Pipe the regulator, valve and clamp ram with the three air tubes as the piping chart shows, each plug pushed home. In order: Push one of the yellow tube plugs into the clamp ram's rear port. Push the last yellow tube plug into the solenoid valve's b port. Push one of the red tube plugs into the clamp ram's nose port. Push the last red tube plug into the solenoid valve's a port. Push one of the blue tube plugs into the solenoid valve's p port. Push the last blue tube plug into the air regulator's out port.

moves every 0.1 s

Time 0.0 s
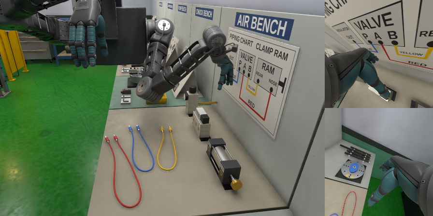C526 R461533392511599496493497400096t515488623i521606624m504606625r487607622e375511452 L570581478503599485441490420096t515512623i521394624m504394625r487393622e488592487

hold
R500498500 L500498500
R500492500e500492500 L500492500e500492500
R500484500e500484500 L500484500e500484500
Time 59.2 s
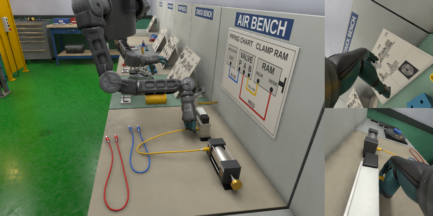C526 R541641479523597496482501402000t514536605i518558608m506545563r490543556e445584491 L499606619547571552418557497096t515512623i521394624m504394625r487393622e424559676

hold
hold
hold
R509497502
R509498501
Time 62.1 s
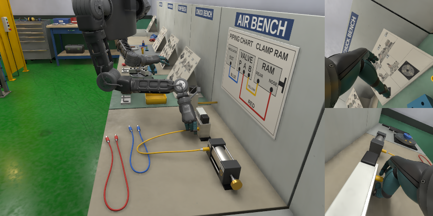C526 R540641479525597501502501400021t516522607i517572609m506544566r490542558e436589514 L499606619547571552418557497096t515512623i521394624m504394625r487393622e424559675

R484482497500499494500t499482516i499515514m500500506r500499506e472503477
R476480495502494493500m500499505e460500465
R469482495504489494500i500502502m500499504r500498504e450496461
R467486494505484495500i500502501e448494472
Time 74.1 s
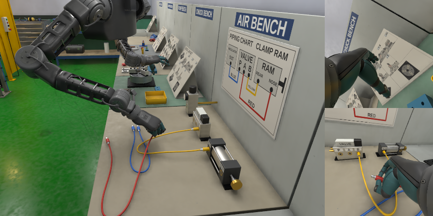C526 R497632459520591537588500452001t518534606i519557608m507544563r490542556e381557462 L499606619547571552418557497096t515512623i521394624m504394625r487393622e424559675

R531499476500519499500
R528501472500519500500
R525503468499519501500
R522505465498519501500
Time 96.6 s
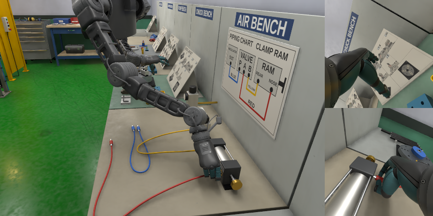C526 R548642404522597502508500400002t518534606i519556608m507545563r490543556e462570475 L499606619547571552418557497096t515512623i521394624m504394625r487393622e424559675

hold
R505499501
hold
R505499502
hold
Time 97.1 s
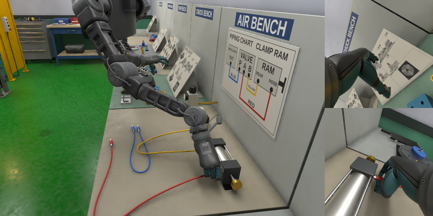C526 R549642404523597502508500400002t518534606i519557608m507545563r490543556e462570475 L499606619547571552418557497096t515512623i521394624m504394625r487393622e424559676

R504499501
R501500500
R501500501
R503500501
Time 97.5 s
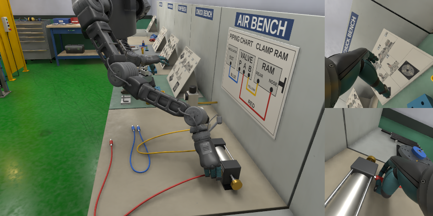C526 R549642404523597502508500400002t518534606i519556608m507545563r490543556e462570476 L499606619547571552418557497096t515512623i521394624m504394625r487393622e424559675

hold
R504500501
hold
hold
R502500502
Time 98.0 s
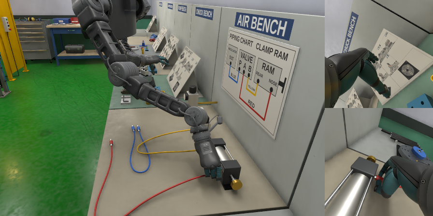C526 R549642404523597502508500400002t518534606i519556608m507545563r490543556e462570475 L499606619547571552418557497096t515512623i521394624m504394625r487393622e424559676

hold
R503500502
R504500502
R505500502
hold
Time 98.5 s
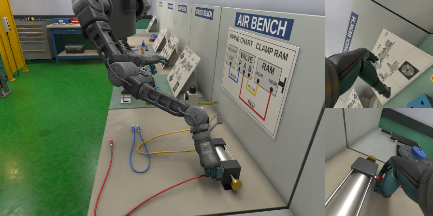C526 R549642404522597502508500400002t518534606i519557608m507545563r490543556e462570476 L499606619547571552418557497096t515512623i521394624m504394625r487393622e424559675

R503499502
hold
hold
R504500501
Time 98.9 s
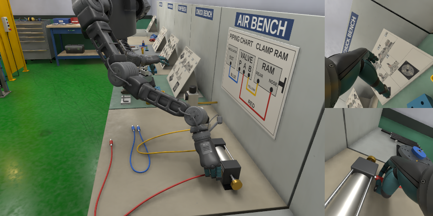C526 R549642404523597502508500400002t518534606i519557608m507545563r490543556e462570476 L499606619547571552418557497096t515512623i521394624m504394625r487393622e424559675

R505500501
hold
R505499502
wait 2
R502500500
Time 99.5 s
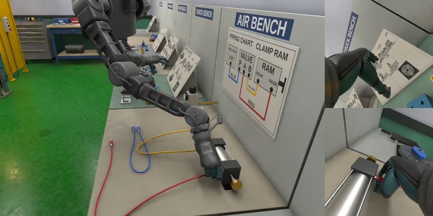C526 R549642404522597502508500400002t518534606i519557608m507545563r490543556e463570476 L499606619547571552418557497096t515512623i521394624m504394625r487393622e424559675

hold
hold
hold
hold
R505499501500503500500
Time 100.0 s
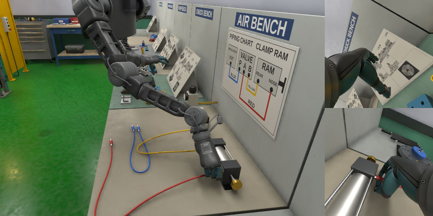C526 R549642404523597502508500400002t518534606i519556608m507545563r490543556e462570475 L499606619547571552418557497096t515512623i521394624m504394625r487393622e424559676

R507499501500506500500
R509498502500508500500
R511498502500510500500
R512498502500510500500
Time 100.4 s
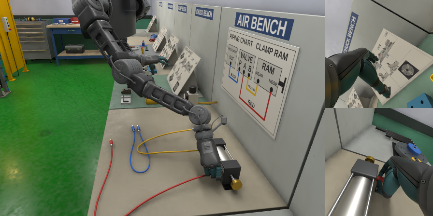C526 R550642404522598499495500400001t515535605i519556607m507545563r490543556e467567476 L499606619547571552418557497096t515512623i521394624m504394625r487393622e424559676

R513497503500510500500t505521487i505478485
R515497503500508499500
R516497503500506499500
R515496503
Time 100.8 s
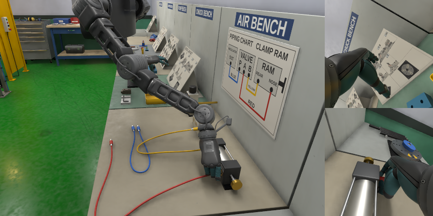C526 R551642404522598497483500401000t510536604i519557607m507545563r490543556e473562476 L498606619547571552418557497096t515512623i521394624m504394625r487393622e424559676

R515496503500502500500
R514496503
hold
hold
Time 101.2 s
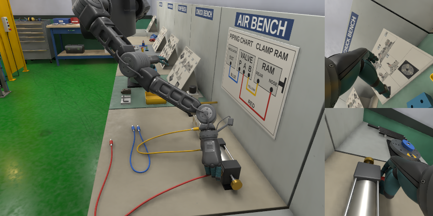C526 R551642404521598496482500402000t509537604i519557607m507545563r490543556e475559476 L498606619547571552418557497096t515512623i521394624m504394625r487393622e424559676

R513496503501498495500
R513496503501496491500
R512496502501494491500
R512496502500493494500
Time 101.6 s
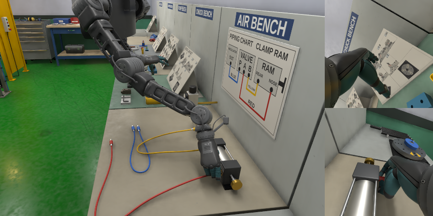C526 R552642404530595499487503401000t509537604i518557608m507545563r490543556e469566477 L498606619547571552418557497096t515512623i521394624m504394625r487393622e424559675

R513496502500493496500
R513496502500493498500
hold
hold
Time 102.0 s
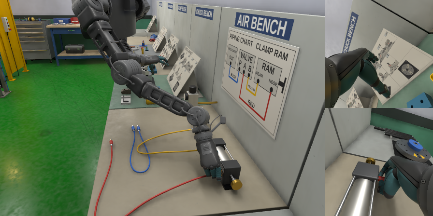C526 R552642404531595501493503400000t510536604i518557608m507545563r490543556e466568477 L498606619547571552418557497096t515512623i521394624m504394625r487393622e424559675

hold
R514495503
R514494504
hold
R514494505500499499500
hold
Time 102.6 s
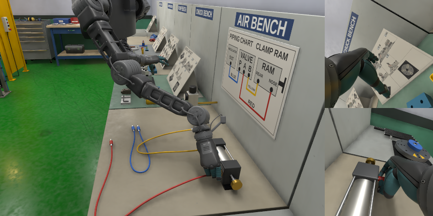C526 R552641404531595501493503400000t510536604i518557609m507545563r490543556e466568477 L498606619547571552418557497096t515512623i521394624m504394625r487393622e424559675

Ri506477482
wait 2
R514494505
R515493505
hold
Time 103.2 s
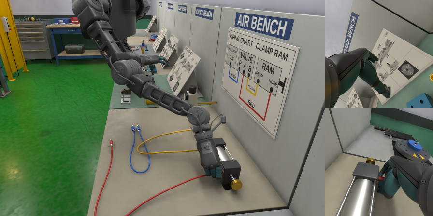C526 R552641405531595501493504400000t511536604i518557609m507545563r490543556e466568477 L498606619547571552418557497096t515512623i521394624m504394625r487393622e424559675

R515495505
R514497505
R514497505
R512496506500501499500
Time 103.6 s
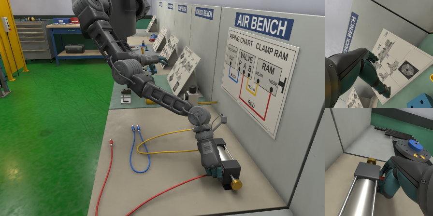C526 R553641405531595501493503400000t511536604i518557609m507545563r490543556e467568477 L499606619547571552418557497096t515512623i521394624m504394625r487393622e424559676

R511495506500503499500
R511495505500500499500
R511495503500496499500
R511495502499495499500
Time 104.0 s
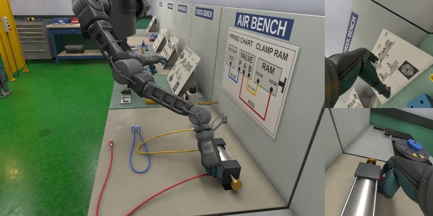C526 R553641405531595501492504400000t511536604i518557609m507545563r490543556e467568477 L499606619547571552418557497096t515512623i521394624m504394625r487393622e424559675

R511495501499495499500
R512495502500498498500
R511495503500501498500
R511495504
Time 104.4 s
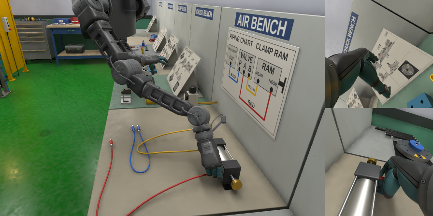C526 R553641405532595501493504400000t512536605i518557609m507545563r490543556e466568477 L498606619547571552418557497096t515512623i521394624m504394625r487393622e424559676

R511495504500500499500
hold
hold
R512496502
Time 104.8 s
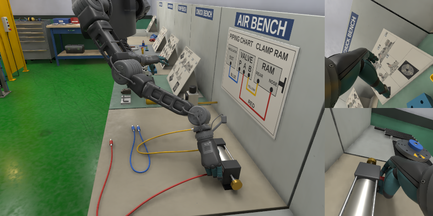C526 R553641405532595501493504400000t512536605i518558609m507545563r490543556e466568477 L499606619547571552418557497096t515512623i521394624m504394625r487393622e424559675

R511498501
R508498500499494499500
R505499500499488499500
R502500499499486499500
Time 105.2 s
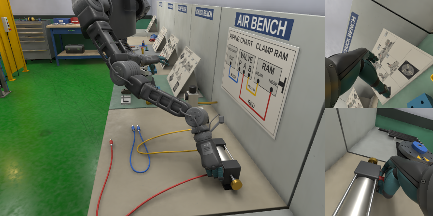C526 R552642405532595504503503400001t513536604i518557608m507545563r490543556e464569476 L499606619547571552418557497096t515512623i521394624m504394625r487393622e424559676

R499500498500487500500
R500500499500491500500
hold
R501500499
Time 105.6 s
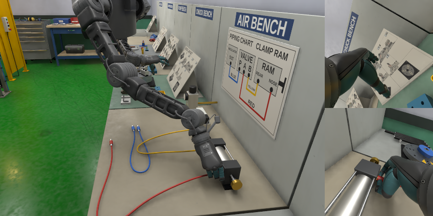C526 R552642405531595507513503401001t515535605i518557608m507545563r490543556e461571475 L499606619547571552418557497096t515512623i521394624m504394625r487393622e424559675

hold
hold
R499500499500499500500
R498500499500498500500t504520487i505477483
hold
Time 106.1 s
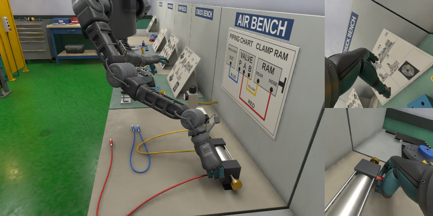C526 R552642405531595507515503401001t516535605i519557608m507545563r490543556e460571475 L499606619547571552418557497096t515512623i521394624m504394625r487393622e424559675

hold
Rt502516492i503481488
R500501499t501506497i501493496
R501501499t500499500i499500500
Rt500497501i499503500
R499498499500500499500t500495501i499504499
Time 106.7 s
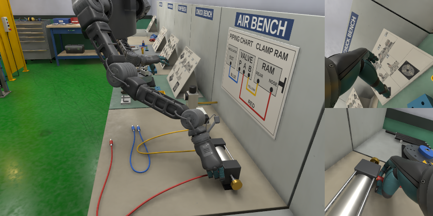C526 R552642405531595507515503401004t515533606i518559609m507545563r490543556e461571475 L499606619547571552418557497096t515512623i521394624m504394625r487393622e424559676

R495494499501500498500t500489501i499512499m500499505r500498504
R488487499501499496500t501488501i499510499m500500506r500497506
R481482499501498494500t501496499i499506499m500500506r500497507
R470481504501494494500t502501499m500500506r500499506
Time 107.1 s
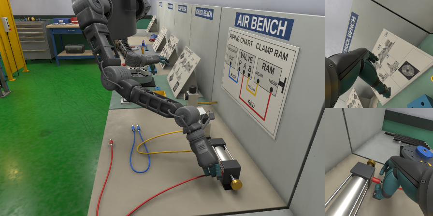C526 R548637404536593509516503401021t516522607i517570608m507545569r490540562e452575476 L499606619547571552418557497096t515512623i521394624m504394625r487393622e424559675

R463483510501488494500i500499500m500499505
R460488515501484495500t501502500
R461492517500482496500m500499502r500500501
R464495519500481497500
